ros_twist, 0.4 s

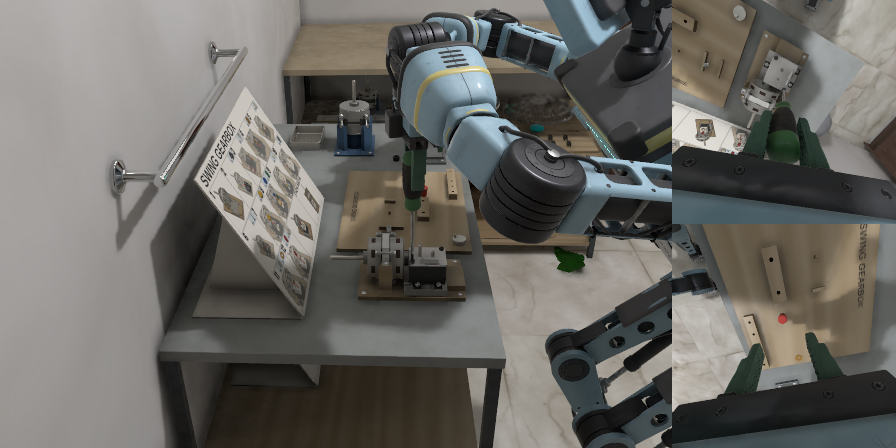R 448 -269 126, 1 0 -100, 100 -6 1, 53. L 502 78 227, -1 1 -100, -17 98 1, 31. Base. Camera 596 1053 721, 3 -86 -51, -100 -2 -3

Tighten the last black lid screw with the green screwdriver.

right_twist: {linear: {x: 0.000, y: 0.000, z: 0.000}, angular: {x: 0.00, y: 0.00, z: 0.00}}
right_gripper: {position: 0.053}
left_twist: {linear: {x: 0.002, y: 0.001, z: 0.017}, angular: {x: -0.01, y: 0.01, z: -1.20}}
left_gripper: {position: 0.000}
cmd_vel: {linear: {x: 0.000, y: 0.000}, angular: {z: 0.000}}
